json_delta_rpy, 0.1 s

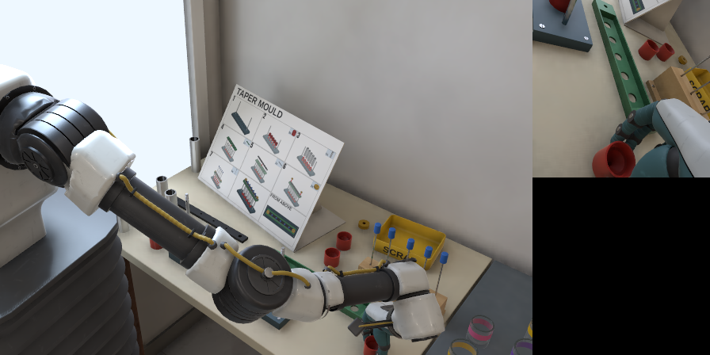R 327 -593 809, 0 0 -100, 77 64 0, 31, tips 15 24 124, 24 70 126, 6 70 125, -10 41 57, -22 41 52. Base. Camera -439 -762 1729, 72 40 -56, 50 -87 1

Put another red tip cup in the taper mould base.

{"arm": {"position": {"x": -0.3, "y": 0.0, "z": 0.1}, "grip": 0.17, "ring": {"ring_x": -0.9, "ring_y": 1.8, "ring_z": -0.7}, "little": {"little_x": -0.3, "little_y": 1.0, "little_z": -0.8}}}
